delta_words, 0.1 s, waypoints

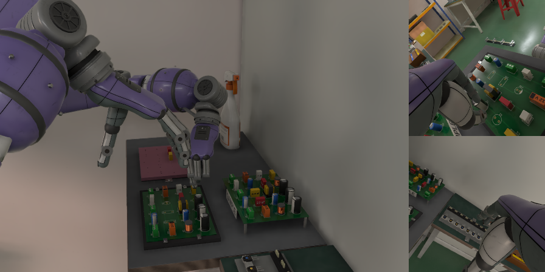R -95 261 576, 0 100 0, 99 0 15, 96, tips 15 -12 123, 21 106 124, 4 106 125, -13 107 122. L -23 473 903, 0 100 -1, 21 1 98, 6, tips 15 -32 123, 16 -62 124, 6 -43 73, -10 -40 65. Base. Camera 546, 0 37 93, 100 1 0

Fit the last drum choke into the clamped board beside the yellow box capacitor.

R away 1 L left 12 up 3 away 70 ccw 14 open 6t499504501i499496501m500500501r500500500 B500500500
